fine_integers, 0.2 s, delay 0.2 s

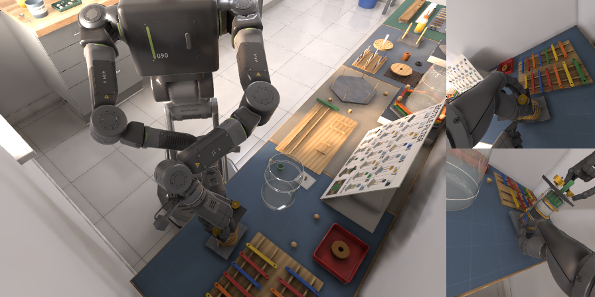R 437 107 10, 20 3 -98, 97 14 20, 0, tips 32 78 95, 29 110 121, 6 40 64, -10 37 59, -22 37 54. L 588 87 171, 0 0 -100, -44 -90 0, 22, tips 15 -28 124, 24 -65 125, 7 -65 126, -10 -41 66, -21 -39 59. Base. Camera 865 92 893, -61 4 -79, 9 100 -2
43709,10715,1024,19658,22710,2330,0,3246,7813,9457,2855,10967,12136,550,4015,6417,-997,3746,5902,-2208,3741,5444,58762,8674,17088,30617,-7013,53,2214,1476,-2789,12411,2386,-6549,12514,663,-6456,12559,-984,-4068,6574,-2116,-3930,5913,0,0,0

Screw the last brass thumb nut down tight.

43507,10498,472,19759,22821,1972,0,3244,7827,9437,2774,10031,12421,549,3988,6496,-1004,3767,5906,-2170,3754,5517,58832,8765,16967,27295,-15537,29,379,1689,-4340,11943,2293,-5853,12325,559,-5594,12159,-984,-4067,6274,-2115,-3929,5712,-13,2,0
